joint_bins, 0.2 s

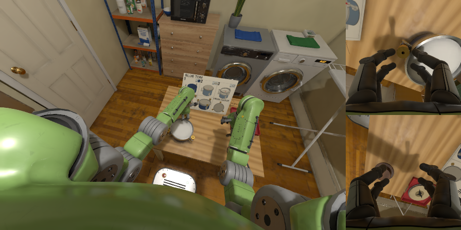R joints 6 -13 56 70 120 148 89, 478 -240 960, 0 0 -100, 91 41 0, 70, tips 18 -43 146, 18 43 147, -18 43 147, -18 -43 146. L joints -17 6 61 17 32 -101 76, 549 57 873, 0 0 -100, -88 -47 0, 35, tips 19 26 146, 18 -25 147, -18 -25 146, -18 25 146. Torso joints 803. Base. Camera 99 17 1634, 49 13 -86, 26 -97 0

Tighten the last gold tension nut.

128 128 128 128 128 128 128 142 128 128 128 128 128 128 128 128 128 128 128 128 126 126 138 115 127 133 215 71 128 128 128 128 128 128 128 128 128 128 128 128 128 128 128 128
